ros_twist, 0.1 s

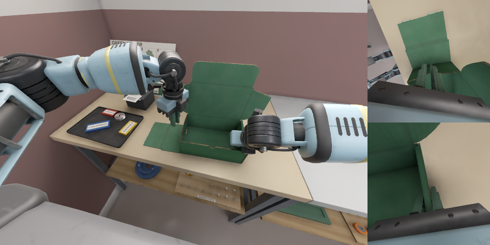R 532 -147 25, 48 -7 -88, 3 -100 9, 14. L 529 120 99, 0 0 -100, 90 -43 0, 13. Base. Head 12 45. Camera 202 16 435, 69 15 -71, 21 -98 0

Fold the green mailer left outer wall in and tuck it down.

right_twist: {linear: {x: 0.000, y: 0.000, z: 0.000}, angular: {x: 0.00, y: 0.00, z: 0.00}}
right_gripper: {position: 0.012}
left_twist: {linear: {x: 0.002, y: 0.176, z: -0.004}, angular: {x: 0.03, y: -0.02, z: -1.86}}
left_gripper: {position: 0.008}
cmd_vel: {linear: {x: 0.000, y: 0.000}, angular: {z: 0.00}}
head: {pan: 0.00, tilt: 0.00}
